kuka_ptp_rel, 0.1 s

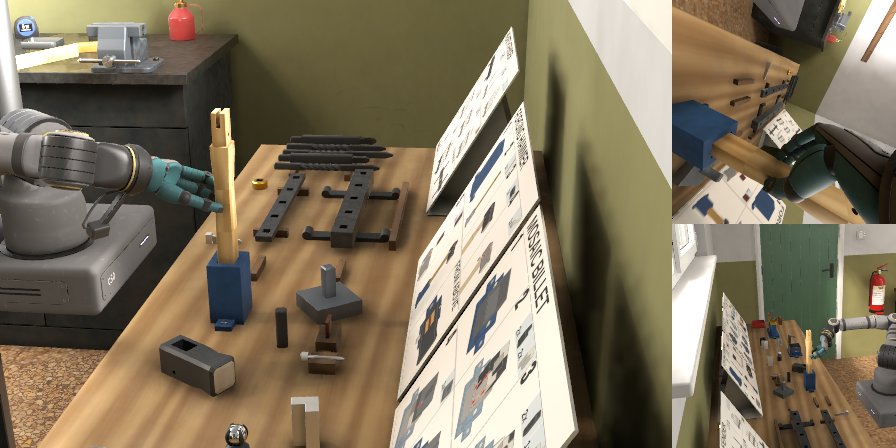R joints -52 -74 -83 122 -6 55 -150, 385 -151 953, 88 12 -46, -13 99 2, 25, tips 13 21 105, 17 57 105, 3 59 105. Torso joints 456. Camera 727 -1342 1396, -14 92 -36, 99 14 -2

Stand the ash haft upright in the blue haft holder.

PTP_REL {A1 -0.17, A2 -0.45, A3 -1.05, A4 0.21, A5 -0.54, A6 -0.42, A7 -0.66}
GRIP(9.9)
